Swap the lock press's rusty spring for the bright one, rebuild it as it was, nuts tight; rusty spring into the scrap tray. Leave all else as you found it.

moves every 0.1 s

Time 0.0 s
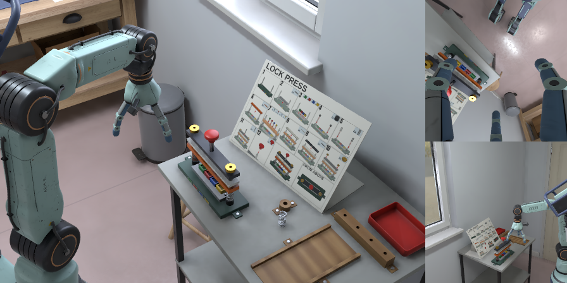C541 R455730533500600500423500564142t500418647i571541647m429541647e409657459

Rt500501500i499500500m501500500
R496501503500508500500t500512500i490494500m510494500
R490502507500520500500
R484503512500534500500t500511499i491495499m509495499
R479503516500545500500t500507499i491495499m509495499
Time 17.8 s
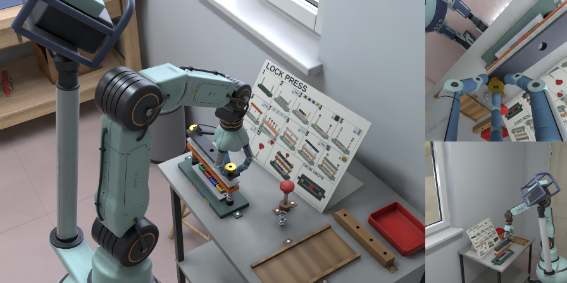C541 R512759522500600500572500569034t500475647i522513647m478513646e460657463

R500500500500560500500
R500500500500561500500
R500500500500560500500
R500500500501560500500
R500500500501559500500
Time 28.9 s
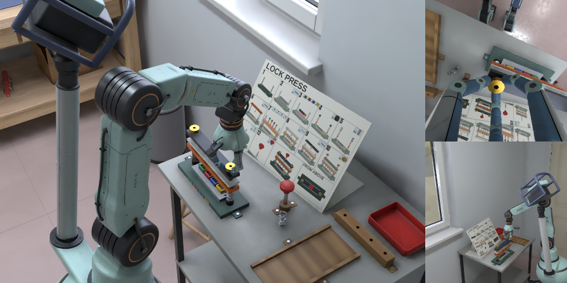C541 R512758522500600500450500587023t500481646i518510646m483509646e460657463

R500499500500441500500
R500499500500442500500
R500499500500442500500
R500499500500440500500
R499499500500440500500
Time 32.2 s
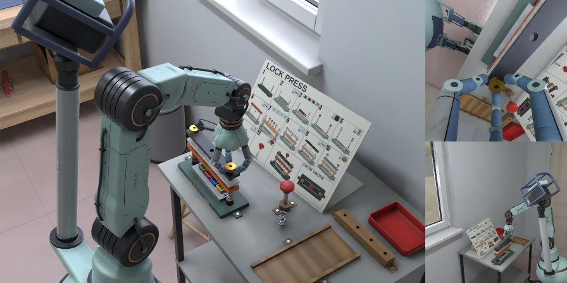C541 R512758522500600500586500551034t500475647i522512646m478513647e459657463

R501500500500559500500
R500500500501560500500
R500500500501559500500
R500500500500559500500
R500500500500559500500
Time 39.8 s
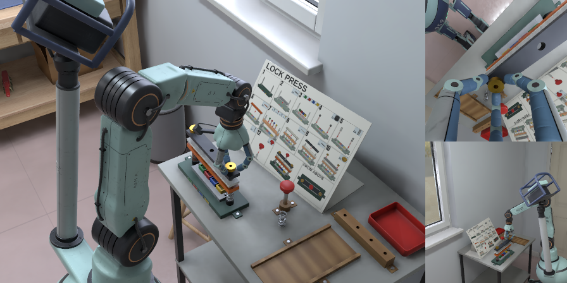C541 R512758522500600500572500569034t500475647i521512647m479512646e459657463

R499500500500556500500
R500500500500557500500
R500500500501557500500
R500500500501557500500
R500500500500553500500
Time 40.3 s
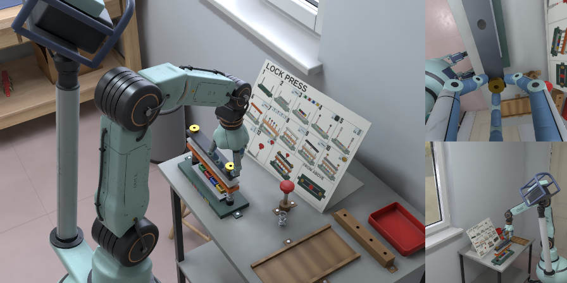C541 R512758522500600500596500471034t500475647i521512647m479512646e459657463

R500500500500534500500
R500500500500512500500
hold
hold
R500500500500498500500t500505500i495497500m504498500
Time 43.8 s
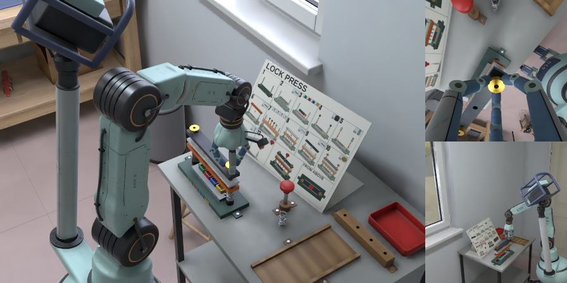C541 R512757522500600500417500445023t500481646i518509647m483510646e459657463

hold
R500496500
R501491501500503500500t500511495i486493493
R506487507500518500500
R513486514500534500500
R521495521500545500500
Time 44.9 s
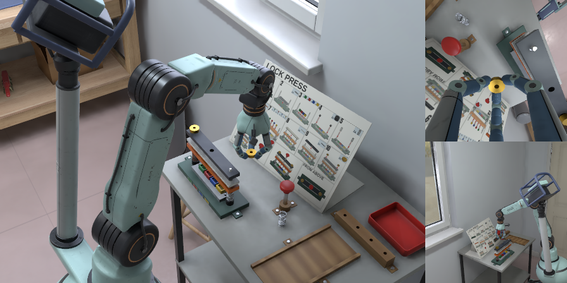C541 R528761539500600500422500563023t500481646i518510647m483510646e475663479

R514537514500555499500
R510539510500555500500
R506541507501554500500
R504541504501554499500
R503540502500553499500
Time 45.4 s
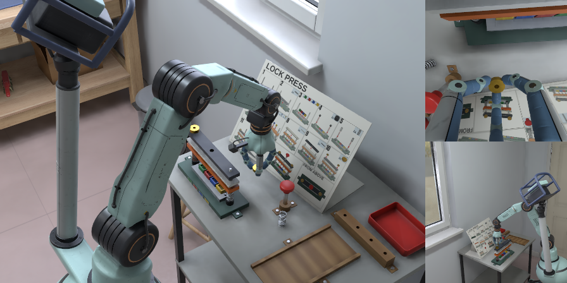C541 R533783544500600500513500599023t500481646i518510647m483510646e485671490

R502536501500547500500
R501528501501528500500
R500519500
R500509499
R500502500500500500500i485493493m512493494
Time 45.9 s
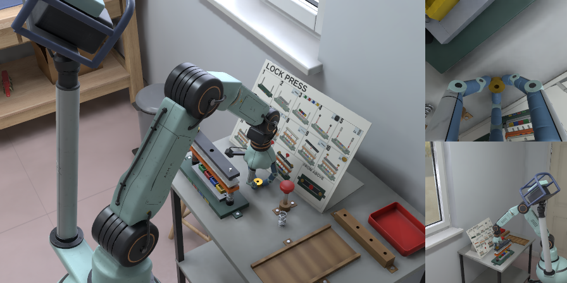C541 R534796544500600500555500584023t500481646i518510647m483510646e490675495

hold
R500500500
Rt500507497i488494495m509495496
Rt500503499i496498499m503499499
R500499500t500499500i501500500m499501500
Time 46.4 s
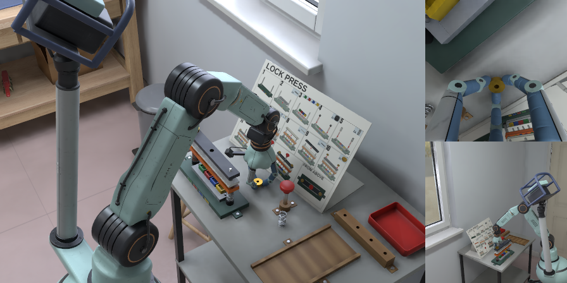C541 R534796544500600500555500584025t500481646i518510647m482510646e490675495

Rt500497500i503501500m497502500
R500498500t500495500i504502500m496502500
R500491500t500484500i513508499m487508500
R499481501500504500500t500486500i511507499m489506500
R493469508500522500500i508505500
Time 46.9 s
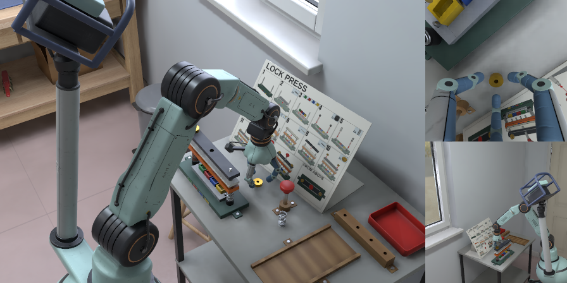C541 R533790545500600500560500580052t500466647i529517646m471517646e488674494

R486461516500542500500i503502500
R478461523500552500500
R472464527500556500500
R467469527500556501500
R464470525500556501500
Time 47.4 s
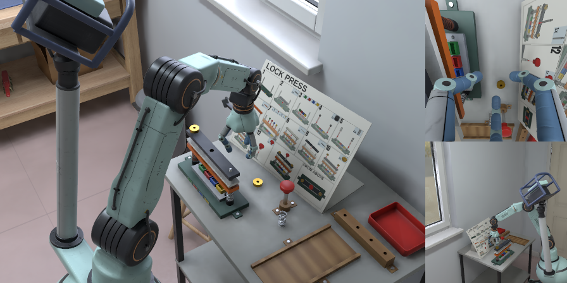C541 R519770558500600499600500494055t500464646i531518647m469518646e479669491

R461469521501557500500
R459469517501556500500
R458469512500556501500
R457471508500556501500
R457477504501553501500
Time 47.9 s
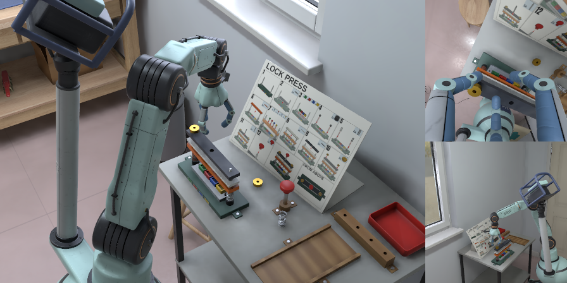C541 R499755565500600500553500415056t500464646i531518647m469518646e471664487

R459486501500548501500
R471498500500536501500
R486508499500524501500
R496508499500512501500
R499504500
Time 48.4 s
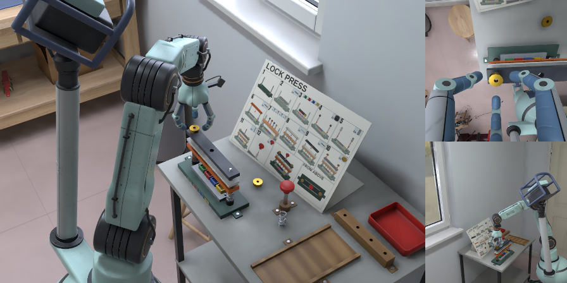C541 R486754565500600500498500400056t500464646i531518647m469518646e467663484

hold
hold
R500505500t500504500i496498500m504498500
R500509500
R501511500t500504500i496498500
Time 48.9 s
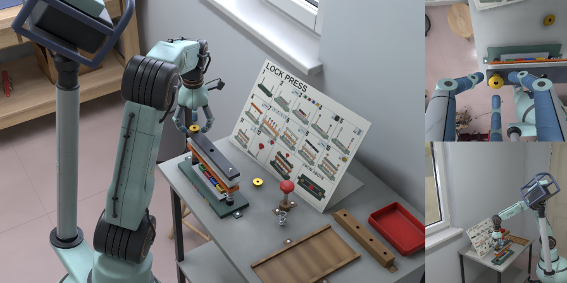C541 R485757565499600500498500400049t500467646i528516647m472516646e468663485

R501511500t500504500i496498500m504498500
R500507500t500504500i496498500m504498500
Rt500504500i496498500
Rt500504500i496497500m504498500
Rt500504500i496497500m503498500
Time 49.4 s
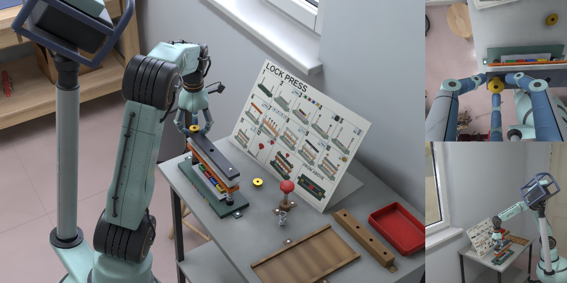C541 R486759565499600500498500400037t500473646i523513647m477514646e468663486

Rt500504500i496497500m503498500
Rt500504500i496498500m504498500
Rt500504500i496498500m504498500
Rt500504500i496498500m504498500
R500500500500497499500t500504500i496498500m501499500
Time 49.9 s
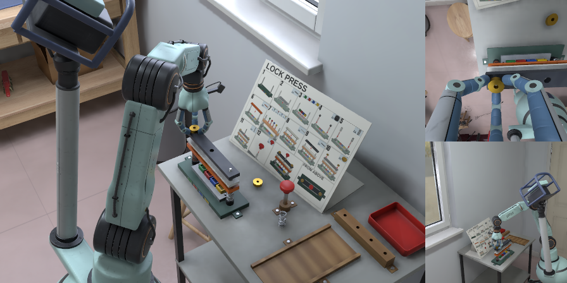C541 R486759565500600500499500400027t500479646i518510647m481511647e468663486

R500500500500494499500t500499500i499500500
R500500500500488500500t500507497i490494495m510494495
R500500500500482500500t500514493i482489489m519489490
R500500500500472500500i482489489
R500500500500463500500m518491491
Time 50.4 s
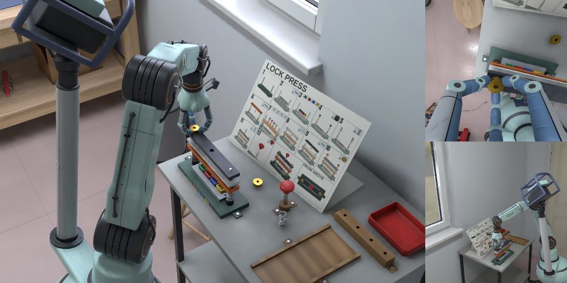C541 R486759565500600500534500406023t500481646i515511646m482509646e468663485

R500500500500453500500
R500500500500445500500i485488491m517492491
R500499500500442500500t500514493i482487489m520490489
R500499500500440500500t500516492i480485487m522489487
R500500500500440500500t500518491i478484485m524488486
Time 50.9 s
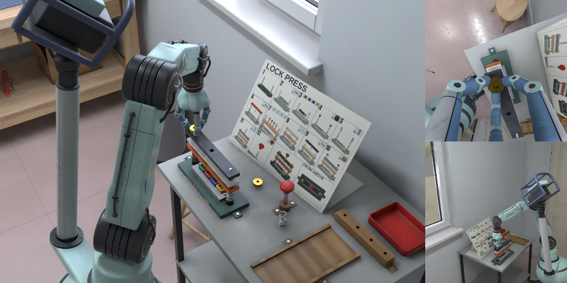C541 R486759565500600500596500471023t500481646i515510646m483510646e468663486

R500500500500440500500
R500499500500440500500
R500499500500441499500
R500500500500441499500
R500499500500440500500
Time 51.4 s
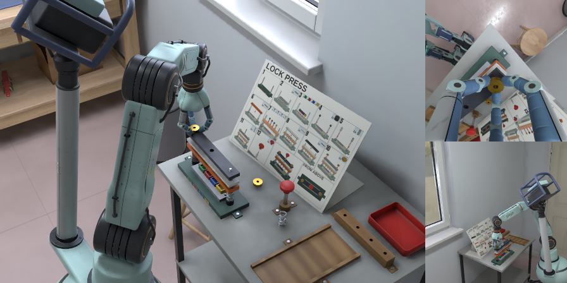C541 R486759565500600500560500580022t500481646i516510646m483510646e468663486

R500499500500441500500
R500500500500440500500
R500499499500441500500
R500499499500442499500
R500499500500441499500
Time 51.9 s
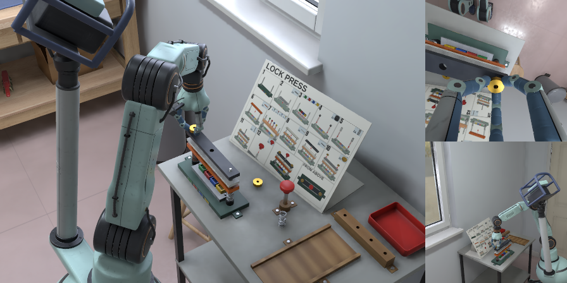C541 R485759565500600500465500594022t500481646i516510646m484510646e468663485

R501499500500441500500m522487486
R501500500500440500500
R501500500500441499500
R501499500500440499500
R501499500500441500500
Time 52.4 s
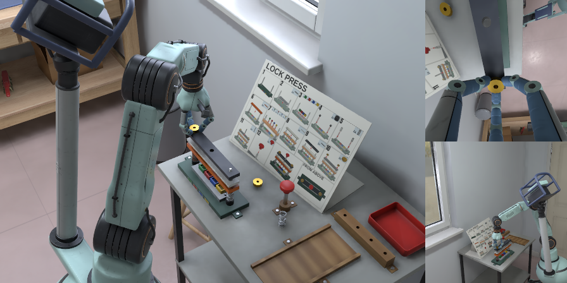C541 R485759565500600500400500499022t500481646i516510646m483510646e468663486

R501499500500441500500
R501499500500441500500
R501499500500441500500
R501500500500445500500
R501500501500464500500i479483485m522487486
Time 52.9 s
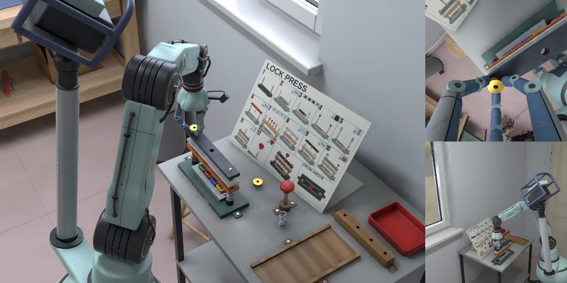C541 R485759565500600500449499414022t500481646i515510646m483510646e468663486

hold
hold
hold
R500500500500500500500
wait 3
R500500501500502500500t500512495i487489493m514491493
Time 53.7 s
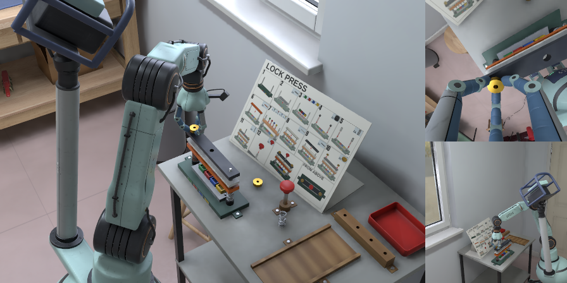C541 R485759565500600500454499411022t500481646i516510646m483510646e468663486

R500500501500508500500t500502499i498498499m503498499
R500499501501527500500t500498500i501501500m498501500
R500500500500548500500t500496500i502502500m497501500
R501500500500557500500i502502500
R500500500500559500500i501501500
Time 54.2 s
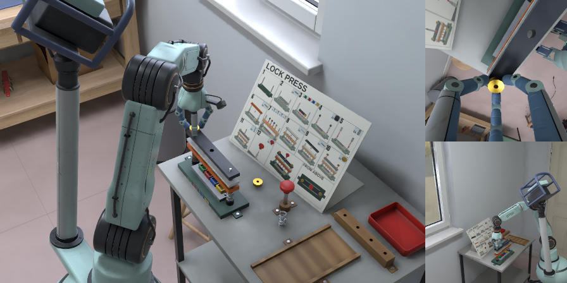C541 R486759565500600500411500454029t500477646i519511647m481511646e468663485

R500500500500560500500m499501500
R500500500500559500500i501501499m499501500
R500500500500560500500t500499500i502501499m498501500
R500500500500561500500i502501500
R500500500500560500500t500498501i502501501
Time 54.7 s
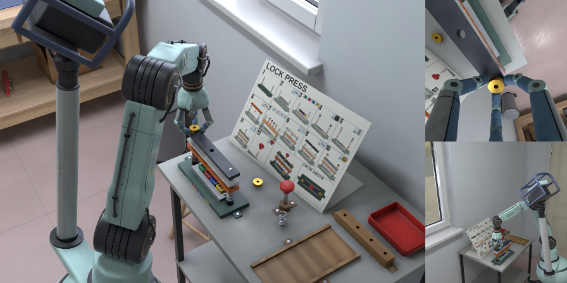C541 R485759565500600500420500560033t500476646i521512646m479512646e468663485

R500500500500560501500
R500500500500560501500
R500500500500559500500m499501500
R500500500500559500500
R500500500500559500500
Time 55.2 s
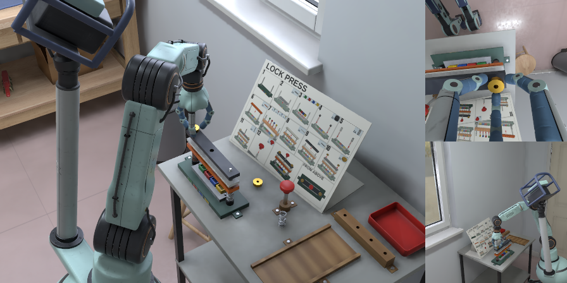C541 R485759565500600500508500600036t500474647i522513647m478513646e468663486

R500500500500560500500
R500500500500560500500
R500500500500560500500
R500500500500559500500
R500500500501560500500
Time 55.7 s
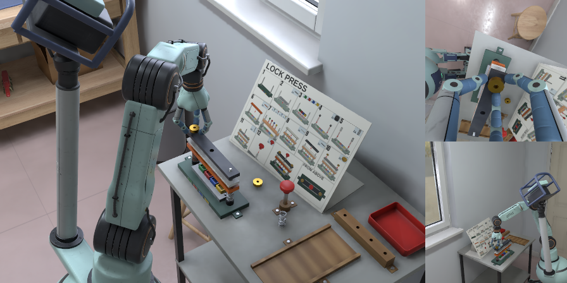C541 R485759565500600499593500537036t500474647i522513647m477513646e468663486

R500500500501560500500
R500500500500559500500
R500500500500560500500
R500500500500560500500
R500500500500560500500
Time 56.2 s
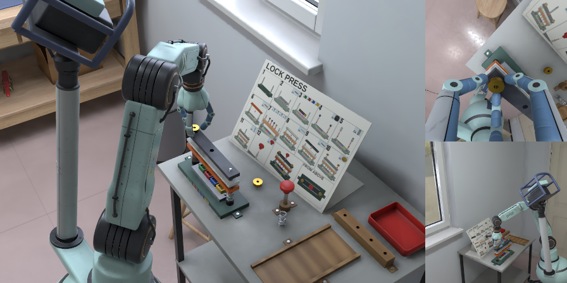C541 R485759565500600500565500424036t500474647i522513647m477513646e468663486

R500500500500560500500
R500500500500555500500
R500500500500535500500
hold
hold
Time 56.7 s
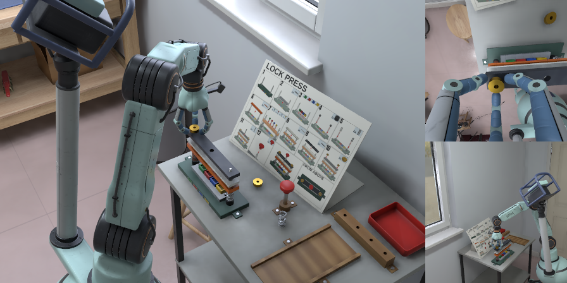C541 R485759565500600500495500400036t500474647i522513647m477513646e468663486

hold
R500500500500499500500t500506500i495497500m503498501
R500500500500498500500
R500500500500497500500t500506500i495497500m504498500
R500500500500496500500t500506500i495497500m505497500
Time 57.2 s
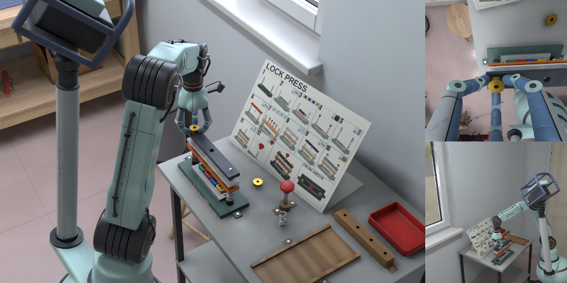C541 R485759565500600500499500400027t500479647i518511647m480511647e468663486

R500500500500493500500t500501500i499499500m505497500
R500500499500487500500t500502499i498498499m502499499
R500501499500469500500t500506497i492495496m507496496
R500501500500452500500t500510495i489492494m511495494
R500500500500444500500t500510496i489492494
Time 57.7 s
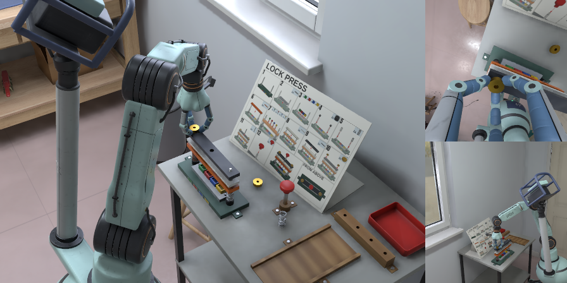C541 R485759565500600500552500414024t500481647i517511647m482509646e468663486

R500500500500441500500t500511496i488491494m512496495
R500500500500441500500t500511495i487490493m513495494
R500499500500440500500t500512495m514494494
R500499500500441500500
R500500500500442500500i486489492
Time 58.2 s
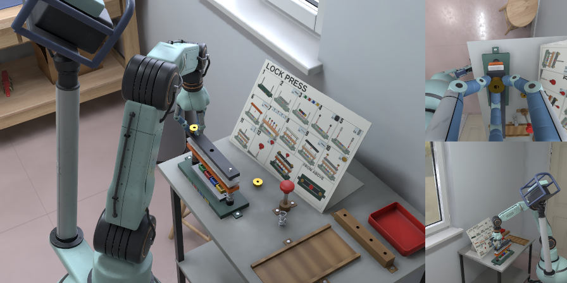C541 R485759565500600500600500508023t500481647i517511647m482510646e468663486

R501500500500442500500
R501499500500442500500
R500499501500442500500
R500500501500442500500
R500500500500441500500i487489492m514495493
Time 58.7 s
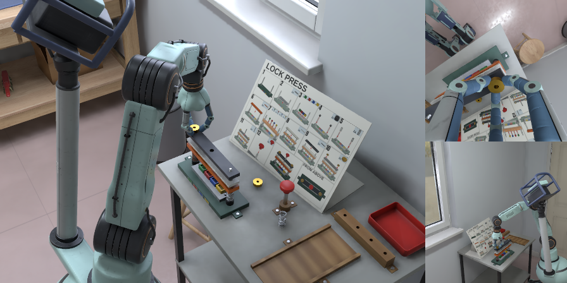C541 R485759565500600500549500587023t500481647i517510647m482509646e468663485

R500500500500440500500
R500500501500441500500
R500499500500442499500
R499499500500441499500
R499500500500441500500
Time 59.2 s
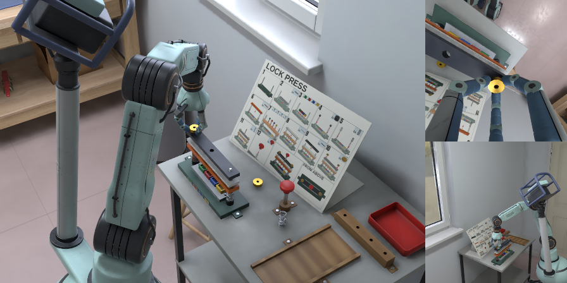C541 R486759565500600500444500583023t500481647i517510647m482510646e468663485

R500500500500441500500
R500499500500442500500
R499499500500440500500
R500500500500441499500
R500500500500441499500
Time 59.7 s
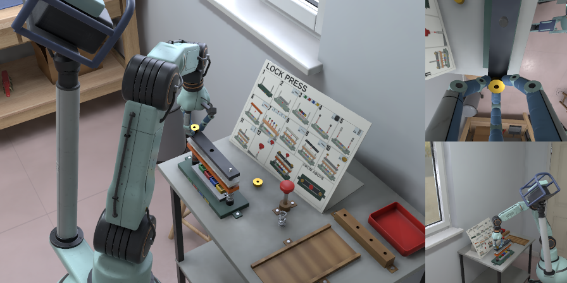C541 R485759565500600500403500477023t500481647i517510647m483510646e468663485

R500499500500441500500
R500499500500440500500
R500500499500445500500
R500500499500466500500
R500499500500487500500
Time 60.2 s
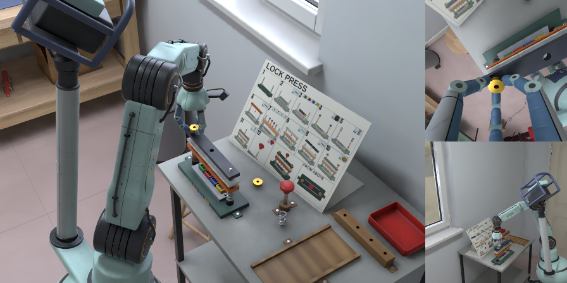C541 R485759565500600500454500411023t500481647i517510647m483510646e468663485

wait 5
R501499499
hold
hold
R501499500500502500500t500509496i489492495m510496496
R501499500500507500500t500503499i496497499m504499499
